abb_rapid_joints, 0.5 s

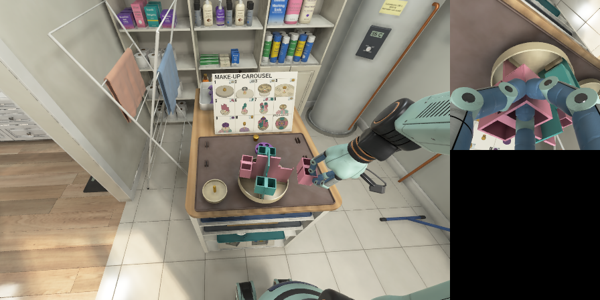R joints 27 -6 130 24 50 -138, 312 -87 1069, 15 21 -97, -11 97 19, 0, tips 0 -7 146, 6 4 146, -8 5 146. Torso joints 286. Base. Camera 48 206 1533, 64 -4 -76, -6 -100 0
MoveAbsJ [27.1,-5.9,129.7,23.7,50.1,-137.7], vmax, fine, tool0;
g_MoveTo 0.0;
Set_thumb [0.0,-6.7,145.9];
Set_index [6.4,4.2,145.7];
Set_middle [-8.3,4.9,145.6];
Set_torso [285.7];
Set_base [0.0,0.0,0.0];

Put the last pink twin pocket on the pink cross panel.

MoveAbsJ [18.1,-0.5,125.0,23.2,46.4,-129.2], vmax, fine, tool0;
g_MoveTo 13.8;
Set_thumb [0.0,11.2,135.1];
Set_index [-15.2,-9.1,129.1];
Set_middle [14.2,-8.4,128.9];
